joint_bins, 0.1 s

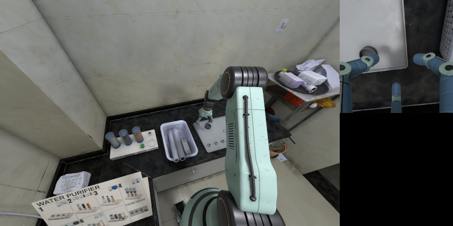R joints 22 47 91 5 38 -78, 507 -205 125, 1 2 -100, 61 79 2, 66, tips 0 -41 147, 35 20 147, -36 21 147. Torso joints 306. Base. Head -16 48. Camera 46 188 827, 65 -18 -74, -27 -96 0

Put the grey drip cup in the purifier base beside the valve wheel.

134 138 116 128 131 116 119 128 128 128 128 128 128 128 128 128 128 128 128 128 128 128
